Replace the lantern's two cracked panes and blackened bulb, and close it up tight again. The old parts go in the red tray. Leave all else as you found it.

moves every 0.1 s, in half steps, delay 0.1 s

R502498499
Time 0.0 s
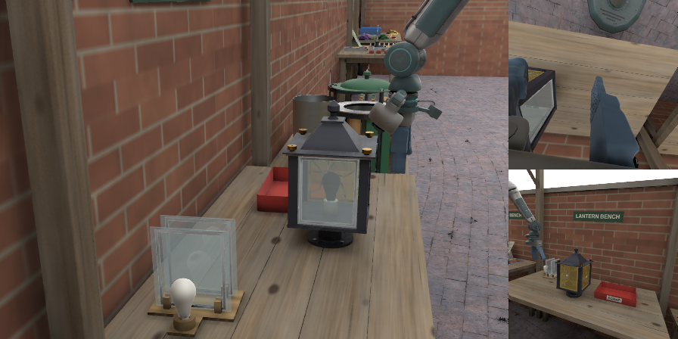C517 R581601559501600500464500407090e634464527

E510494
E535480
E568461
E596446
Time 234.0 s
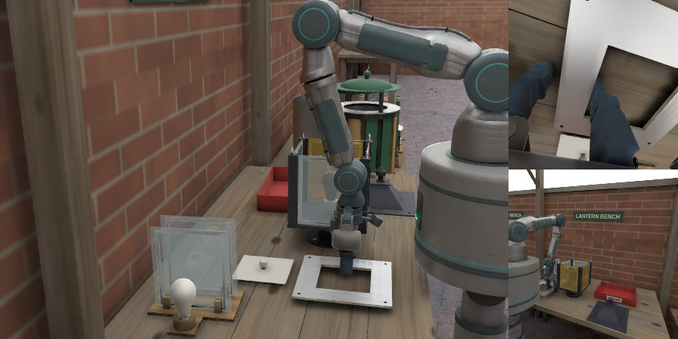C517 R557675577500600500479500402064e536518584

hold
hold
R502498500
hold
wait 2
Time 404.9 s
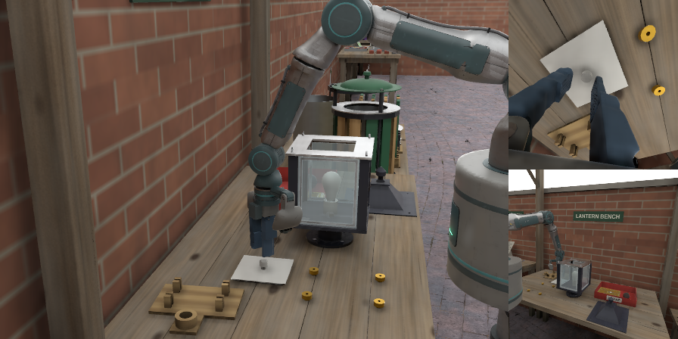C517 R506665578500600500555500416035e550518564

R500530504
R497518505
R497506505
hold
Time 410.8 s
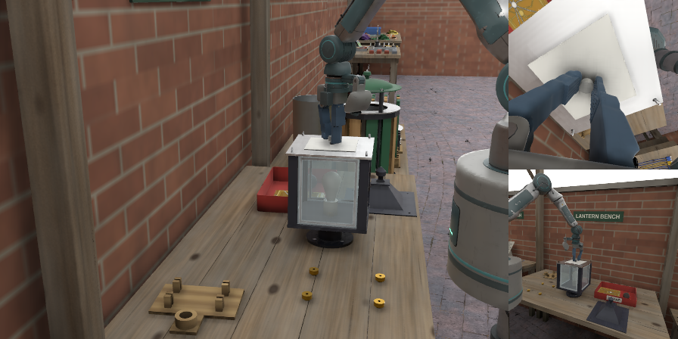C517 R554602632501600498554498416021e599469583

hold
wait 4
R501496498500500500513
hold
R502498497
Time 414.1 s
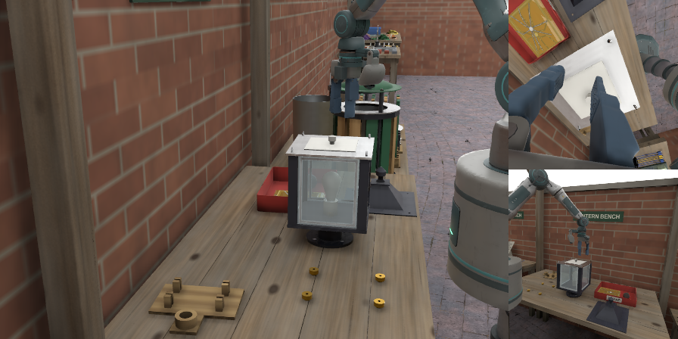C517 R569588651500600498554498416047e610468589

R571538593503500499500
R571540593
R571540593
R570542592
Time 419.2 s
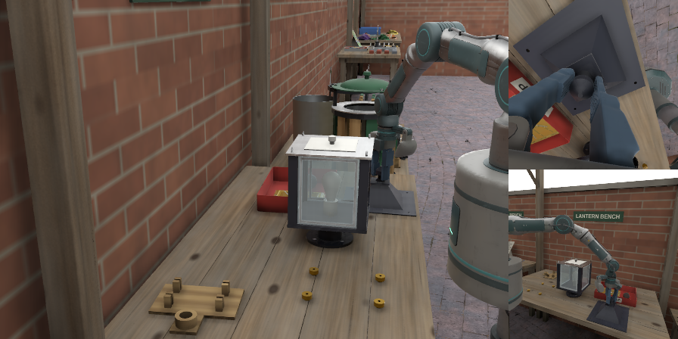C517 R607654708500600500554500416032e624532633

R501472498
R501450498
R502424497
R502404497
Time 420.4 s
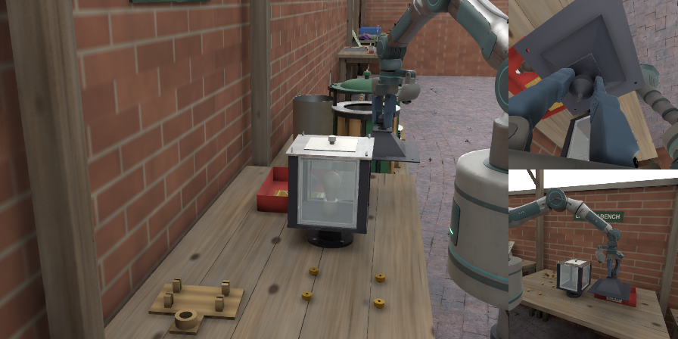C517 R606605706500600500554500416032e625498621

R462380459
R454388449
R446396439
R440408431
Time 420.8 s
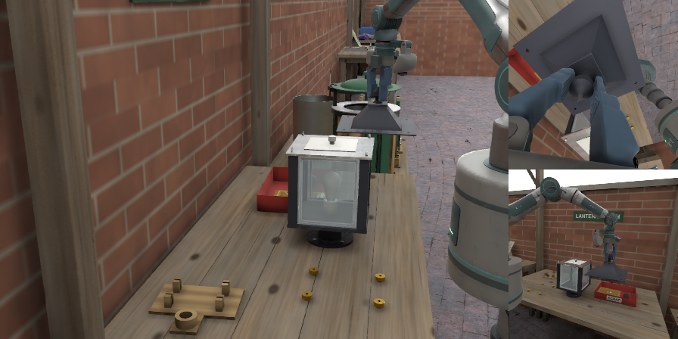C517 R597579697500600500554500416032e622481608

R434418422
R431430415
R429442410
R429454403
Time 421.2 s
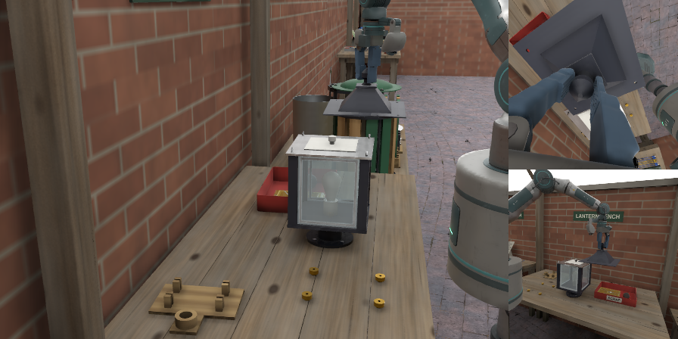C517 R585566683501600500554500416032e619472598

R430468398
R432480395
R433492393
R437504391
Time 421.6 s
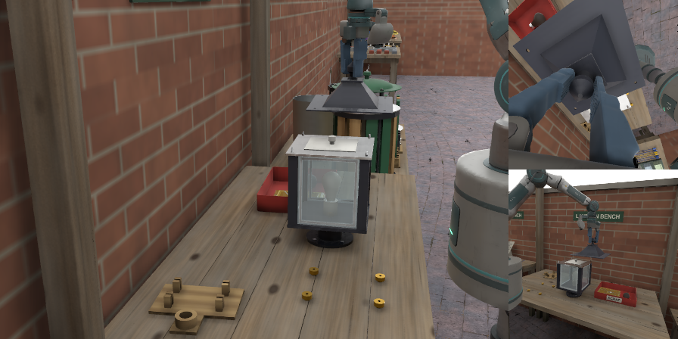C517 R570560661501600501554500416032e615461582

R442516390
R449526394
R460536403
R470540421
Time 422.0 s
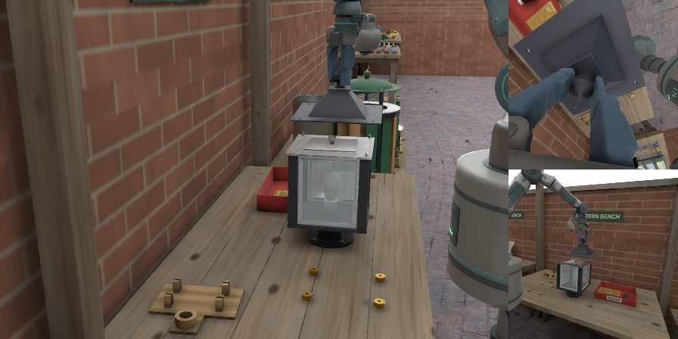C517 R558565640500600501554500416032e612458572

R481536448
R492522471499500502500
R500508488
hold
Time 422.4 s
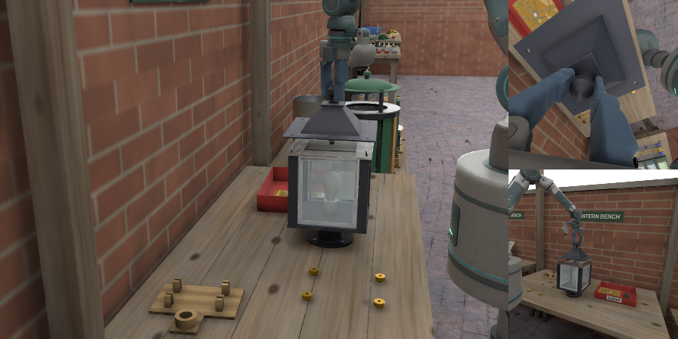C517 R555573630500600500554500416032e610458571

hold
hold
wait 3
R502496497
R502498497
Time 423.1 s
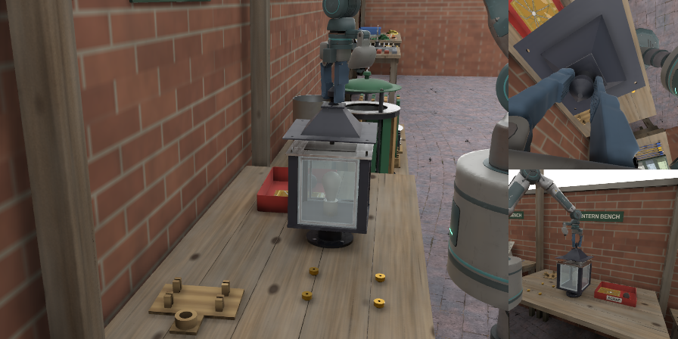C517 R555573630500600500554500416032e610458571

hold
hold
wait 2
R499498497
R500502496
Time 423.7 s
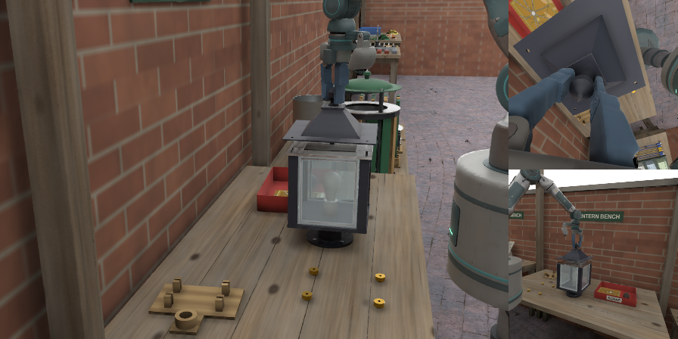C517 R555574630500600500554500416032e610458571

R502504497500500500500
R502504497
R502504497
R502504497500500500500
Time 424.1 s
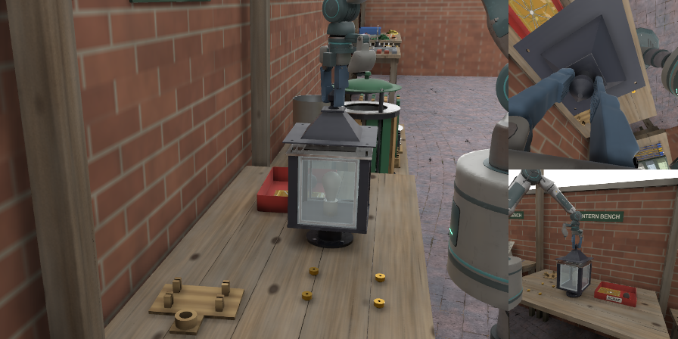C517 R555576630500600499554499416032e609459572

R502504497
R501504498
R501504498
R502504497
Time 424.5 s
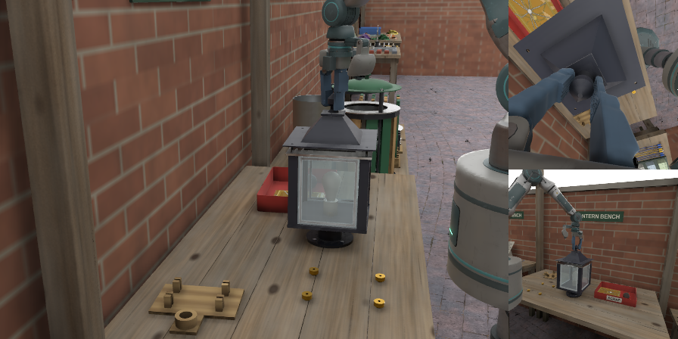C517 R555578630501600499554499416032e608459573

R502504497
R502504497
R500504496
R500504496
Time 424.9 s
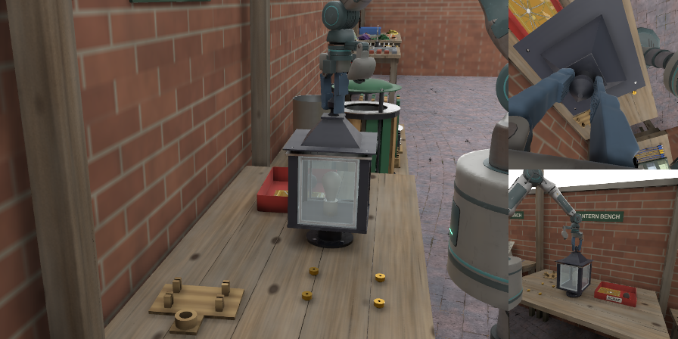C517 R555580630501600499554499416032e608460574

R501504498
R501504498500500500500
R501504498
R502500497
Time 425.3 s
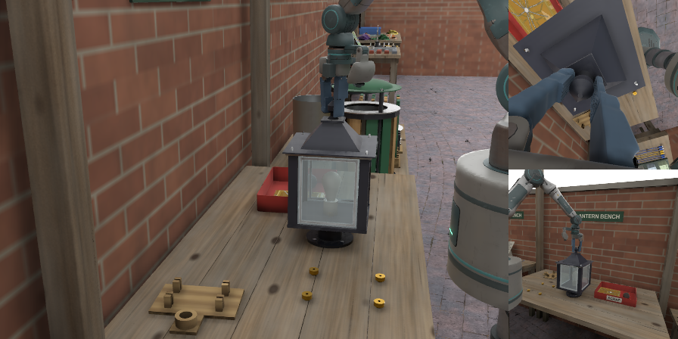C517 R555583630501600499554499416032e606461575

R502500497
hold
R502492497
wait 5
R502498497500500500516
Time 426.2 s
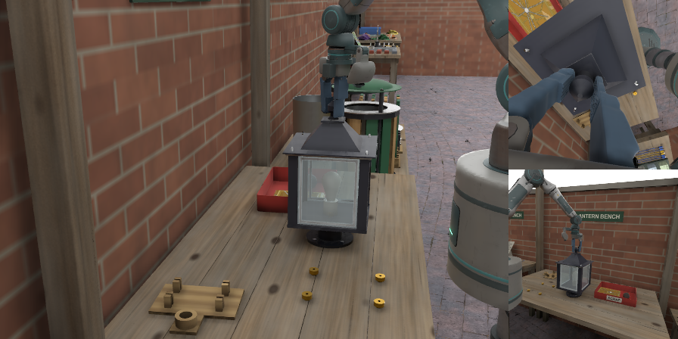C517 R555583630501600499554499416032e607461575

hold
hold
hold
hold
R499498497
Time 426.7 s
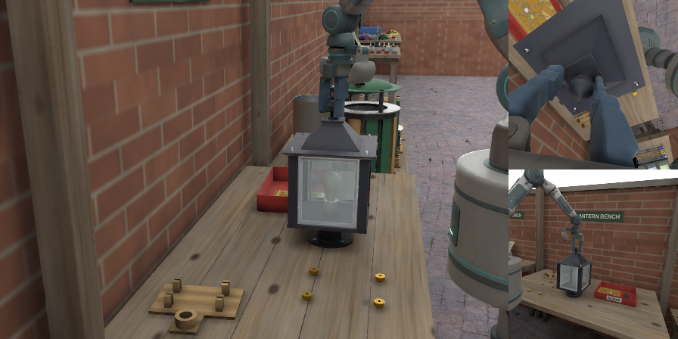C517 R555583630501600499554499416048e607461575

R500498496
R503498492
R506496490
hold
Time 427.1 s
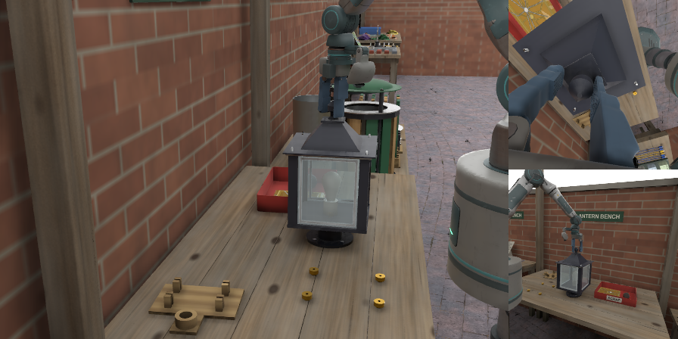C517 R555583630501600499554498416048e607461574

hold
hold
R501480498
R502458497500500500487
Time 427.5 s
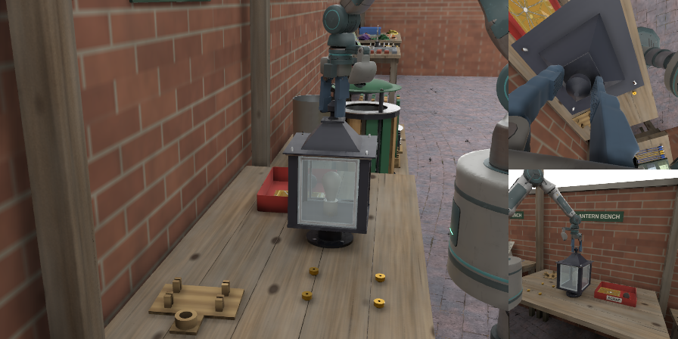C517 R556583629501600499554498416048e607460574

R502430497
R500420496
R498428492
R495452485
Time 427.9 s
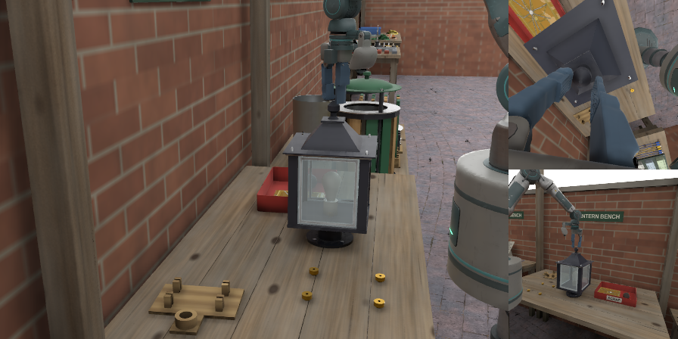C517 R555569629500600499554499416035e612456569

R490486467500498500500
R484512447500494500500
R477538421500490500500
R474550406500486500500
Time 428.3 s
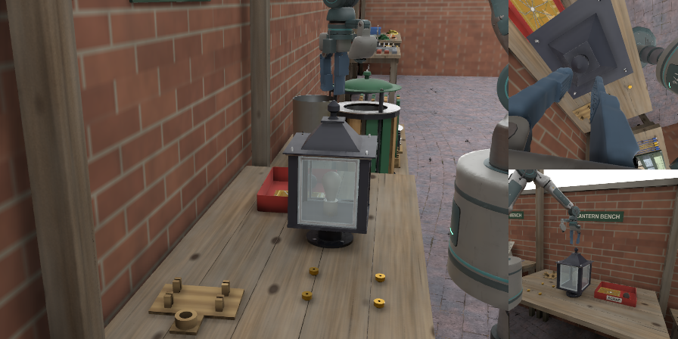C517 R553568622501600499556499417035e611455564

R473562399500484500500
R472568400500482500500
R472574402499480502500
R474580406499480502500
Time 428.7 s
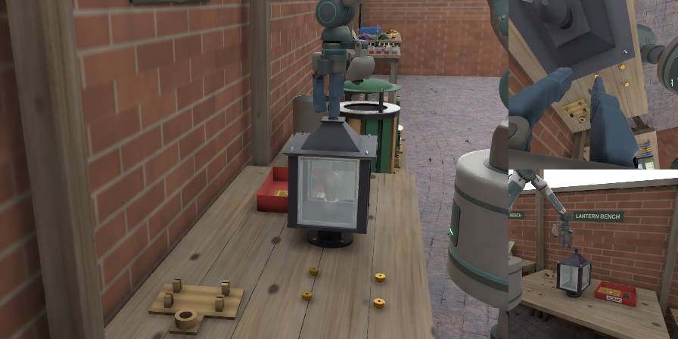C517 R547581602501600500566499425035e605456560

R477586412499480501500
R479592421499480501500
R480598430500478503500
R482604438501478501500
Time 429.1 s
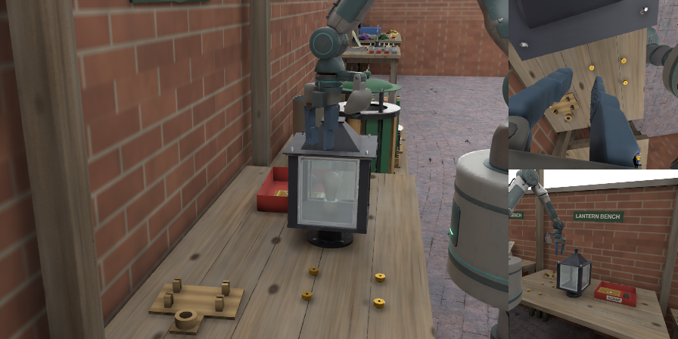C517 R542600585501600500576499435035e593462559

R488610448501478502500
R490614460498478501500
R494618475498476501500
R495620484499476503500
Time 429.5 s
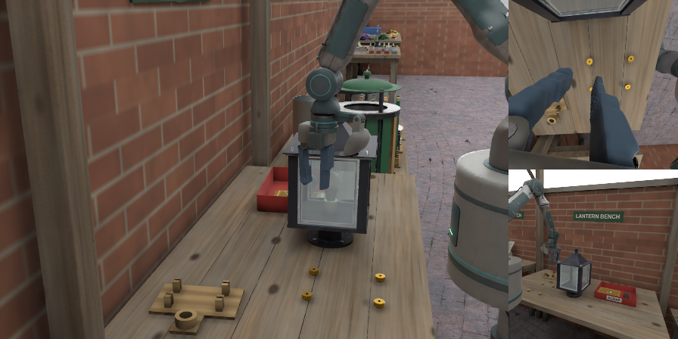C517 R539623576501600500585499448035e576475561

R499622494501476502500
R501620502501478502500
R503612505501482502500
R502598506501488502500
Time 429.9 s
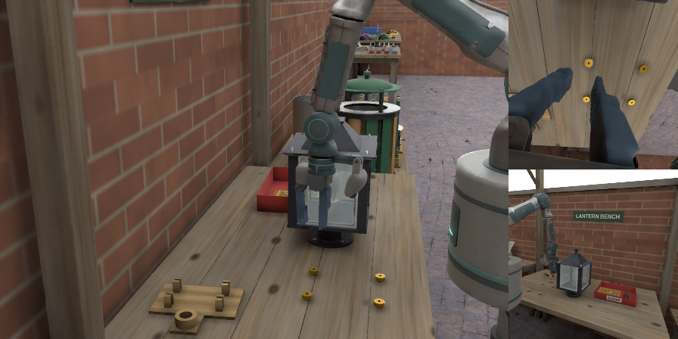C517 R539645574501600500592499461035e565489565

R503572503501492502500
R503548501
R503522501
hold
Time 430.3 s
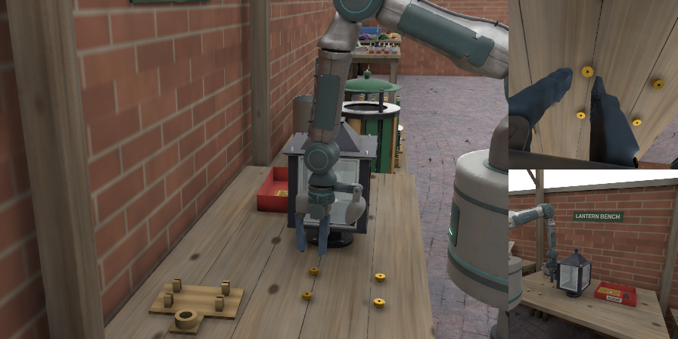C517 R539662575500600500594500467035e557504569

hold
hold
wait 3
R500498500
hold
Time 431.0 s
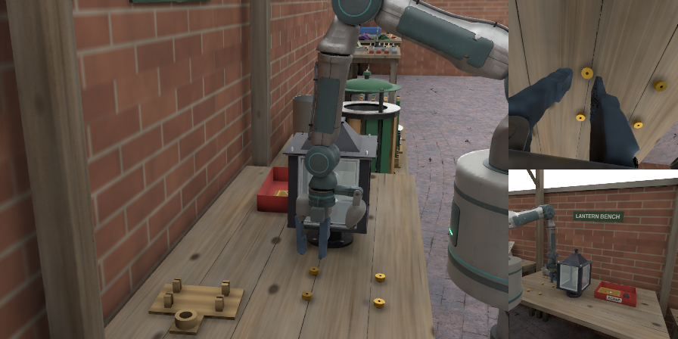C517 R539662575500600500594500467035e557504569

hold
hold
R504516501500492500500
R505536502500484500500
R508552504500484500500
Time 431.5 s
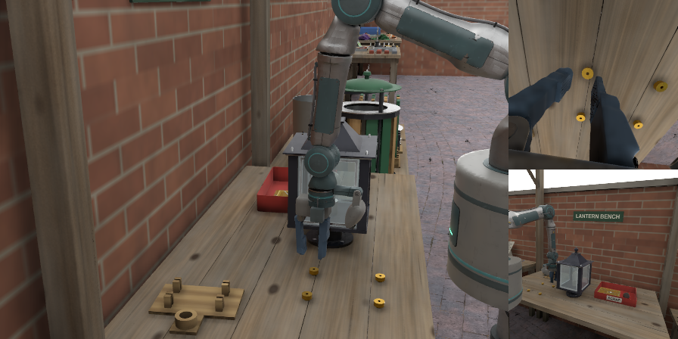C517 R539664576500600500595500470035e556507570

R503554503500488500500
R501544502500492500500
R496528501
R496512501
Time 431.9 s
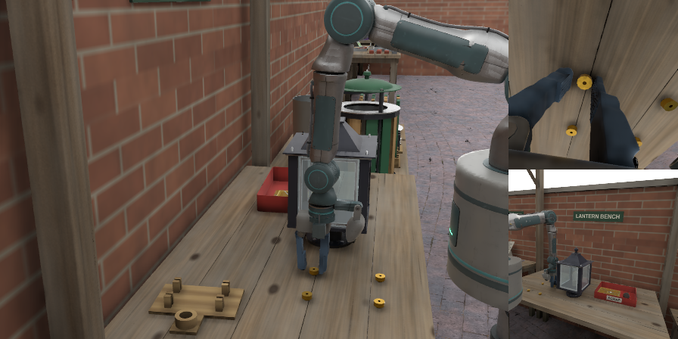C517 R539675576501600500598499478035e553516572

R500502498500500502500
R501498498500500502485
hold
hold
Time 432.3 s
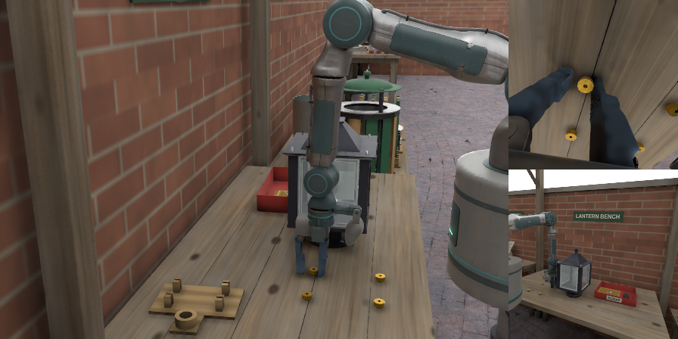C517 R539675576500600500598500478035e553517571

hold
hold
hold
R502500500500500500496
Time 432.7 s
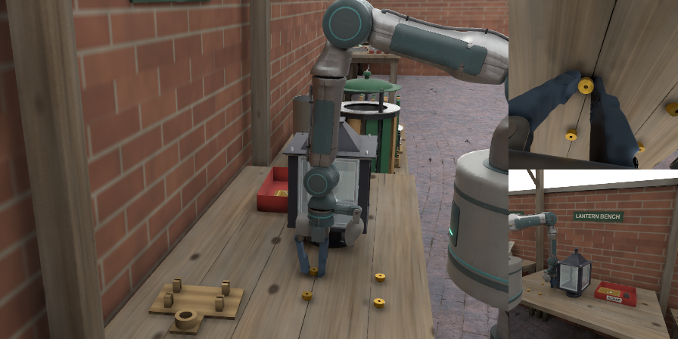C517 R539675576500600500598500478023e553517571

hold
hold
R502484500
R502464500
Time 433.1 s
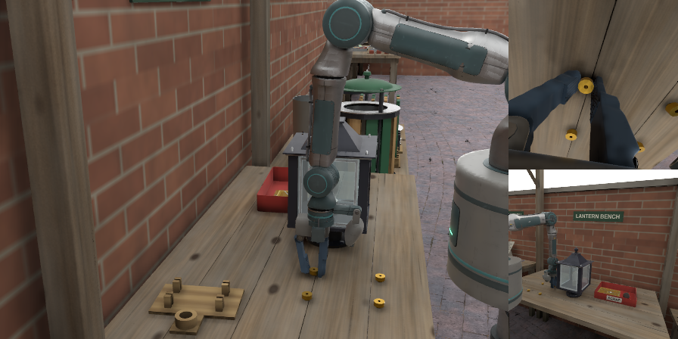C517 R539675576500600500598500478022e553516571

R506438499500496500500
R512418497500488500500
R520398496500476500500
R526384497500464500500
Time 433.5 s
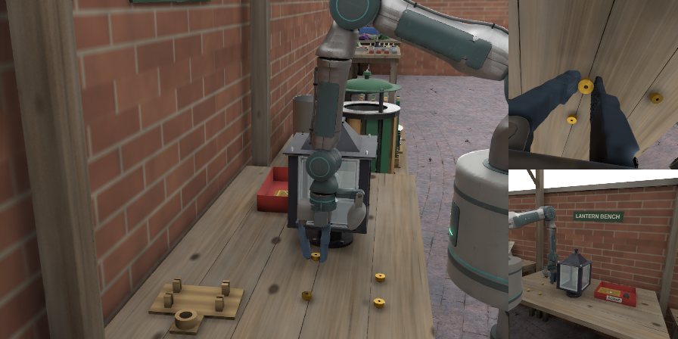C517 R541660576499600500599501486022e559501569

R530378498500458500500
R532378500500458498500
R534380502500462498500
R534380506500464498500
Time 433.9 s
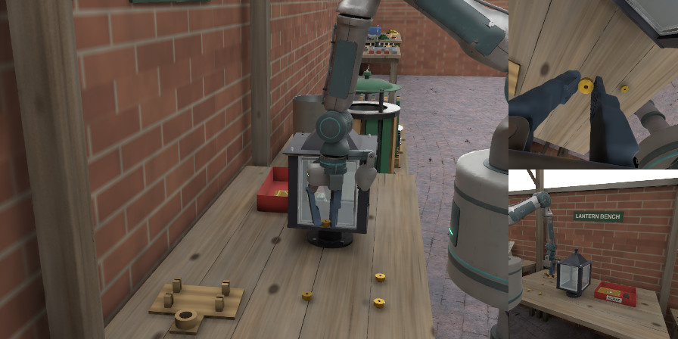C517 R547635576499600500599501515022e573480565

R535380511500468498500
R536380515500470498500
R538382522500474500500
R541384530500476500500
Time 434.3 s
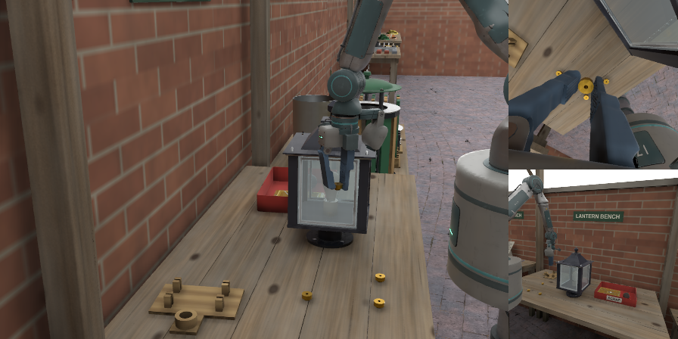C517 R554612579499600500594501535023e593462560

R544390542501480498500
R548396552501484498500
R551410565499488497500
R556426576501490498500
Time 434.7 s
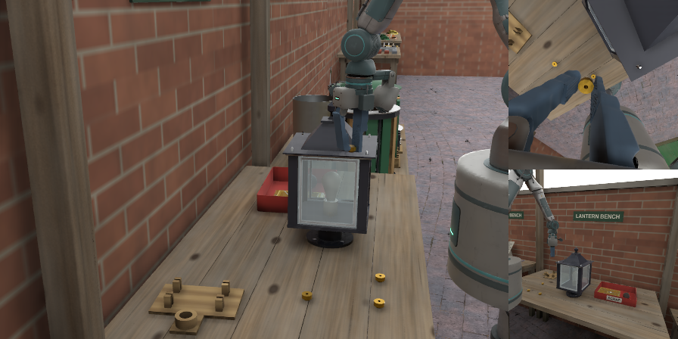C517 R563591589499600500589501546022e612452556

R558454584501494498500
R555480579501496498500
R541506559
R524518534
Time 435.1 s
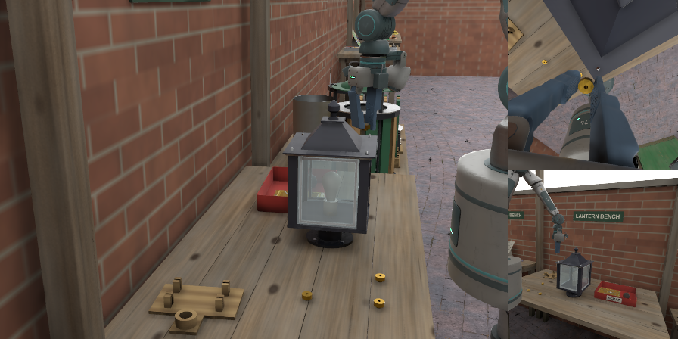C517 R573586604499600499587501550023e619451559

R511516513
hold
hold
hold
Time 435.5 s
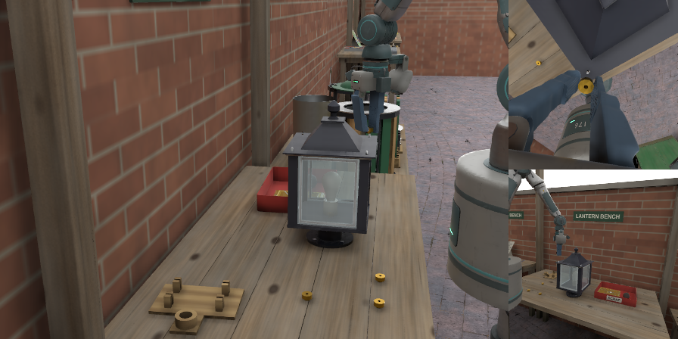C517 R574588606500600500587500549022e618452561

hold
R500514500
R498530499
R498542499
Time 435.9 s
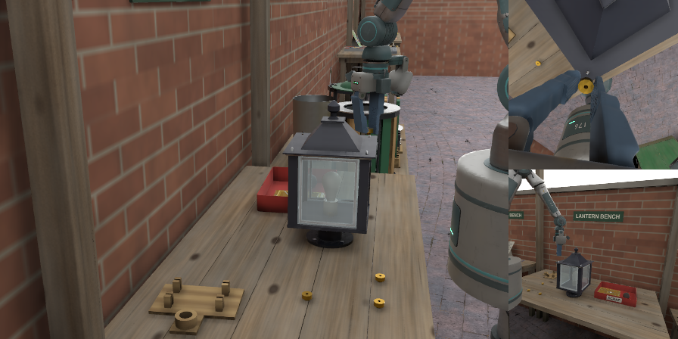C517 R574591606500600500587500549022e616453563

R498544499
R501536498
R504526497
R504516497502500501500
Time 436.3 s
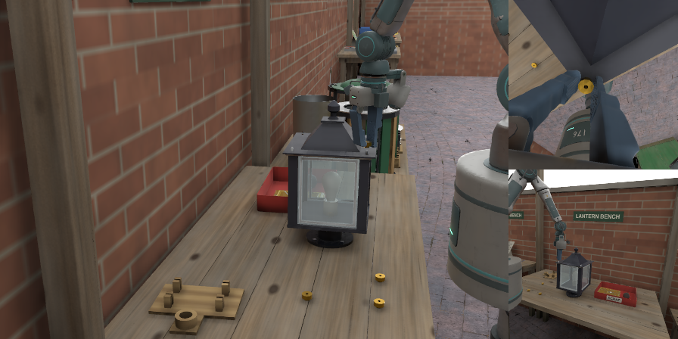C517 R574599606500600500587500549022e611456568

R502510497
R499508497
R500510496
R501508498
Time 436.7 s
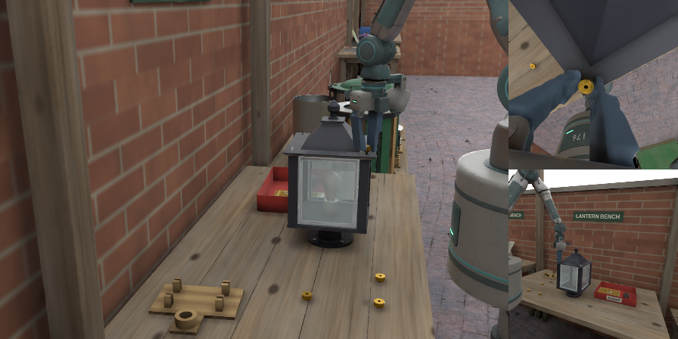C517 R574602606500600500587500549023e610457569

hold
hold
R505500496500530500500
R506500490500562500500
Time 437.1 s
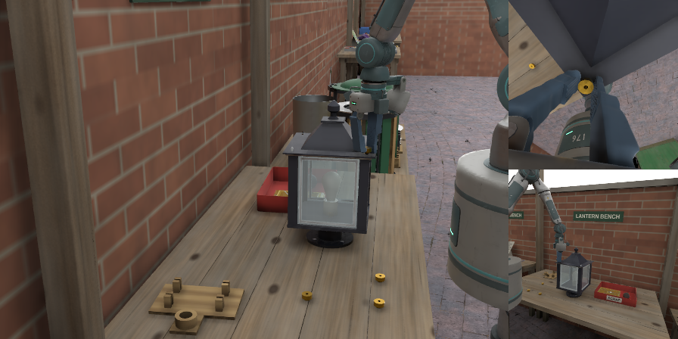C517 R574602606500600500590500544023e610457569

R504500487499594502500
R503500484499612502500
R500500484498622502500
R497500482498626500500
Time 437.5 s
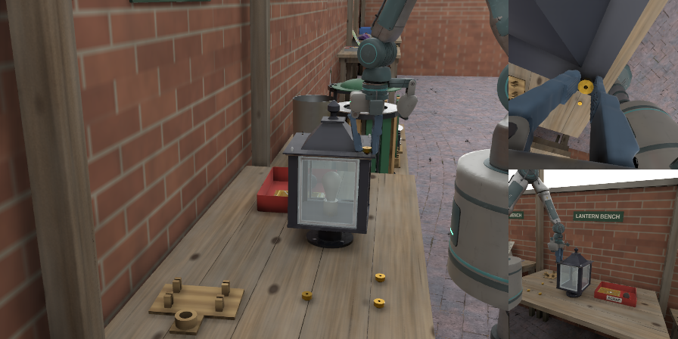C517 R574602604500600501596500473023e610456568

R494500485498626501500
R491500487498626501500
R488500489498624501500
R486500492499626502500
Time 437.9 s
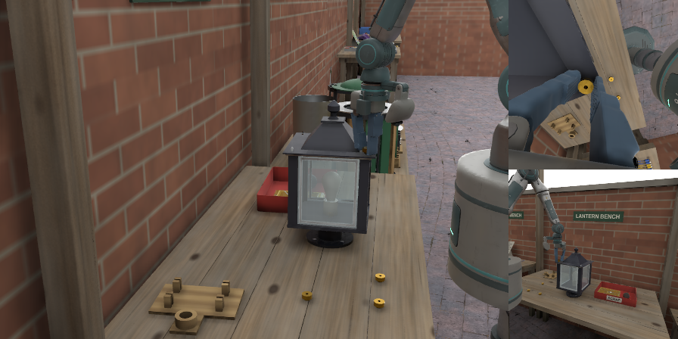C517 R573602602501600501551500414022e609456567

R485500495498626504500
R484500499499626504500
R486500502500624502500
R487500505500624502500
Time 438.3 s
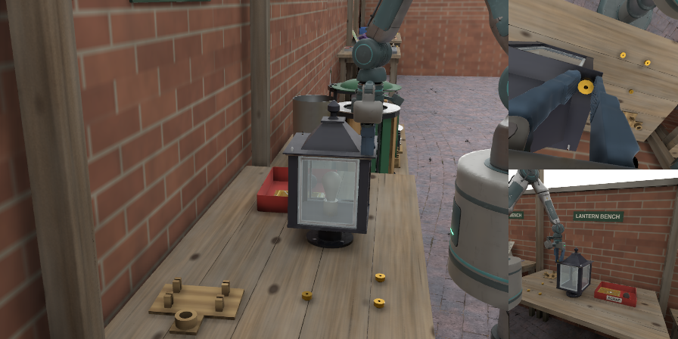C517 R571602601501600500457500410022e608457567

R488500508501626502500
R490500510500626503500
R493500512500626503500
R497500514501626503500
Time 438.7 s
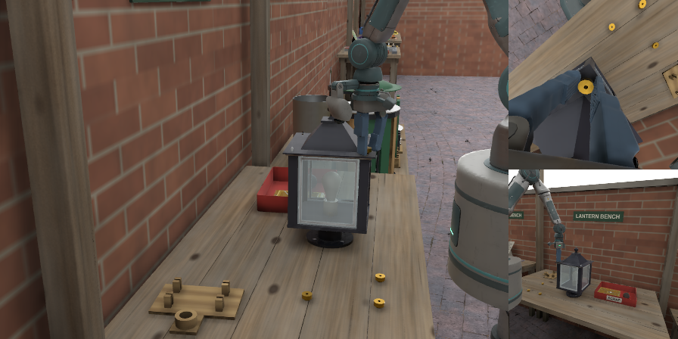C517 R569602603501600499403500475022e607458568

R501500515502626500500
R504500514502626500500
R507500513500624502500
R509500511501626502500
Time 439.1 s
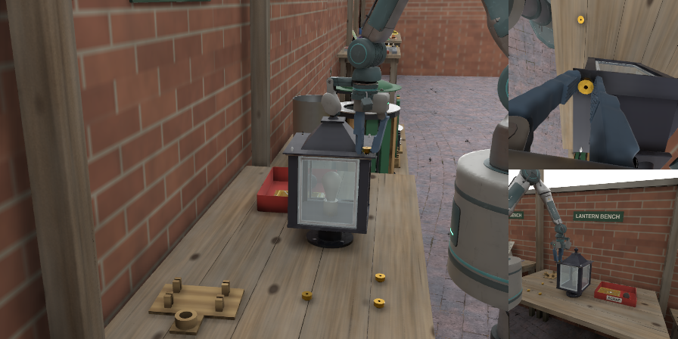C517 R569602605500600499419501558023e607458569

R513500511500626500500
R515500508500626500500
R516500504500624500500
R516500501500622500500
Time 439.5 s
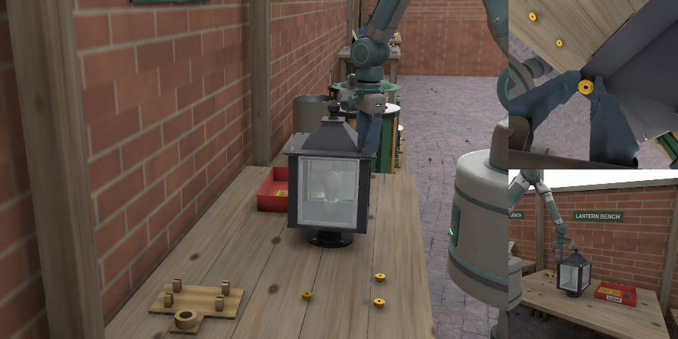C517 R571602607499600499492500600023e608458570

R516500497500606498500
R514500496500584498510
R509500497499548498500
R507500497500520500500
